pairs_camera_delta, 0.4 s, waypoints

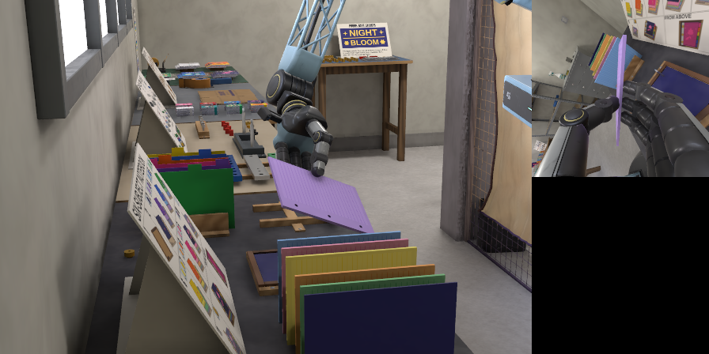R 91 -8 1341, 14 65 -75, -50 70 51, 0, tips 0 -13 175, 30 10 178, 0 10 178, -30 10 177. Camera 526, -2 -97 -26

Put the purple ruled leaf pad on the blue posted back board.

position x=-16 y=+63 z=+59 rotation rx=-7.3 ry=+14.9 rz=-21.9 thumb thumb_x=+0 thumb_y=+20 thumb_z=-10 index index_x=+0 index_y=-10 index_z=-5 middle middle_x=+0 middle_y=-11 middle_z=-5 ring ring_x=+0 ring_y=-9 ring_z=-4
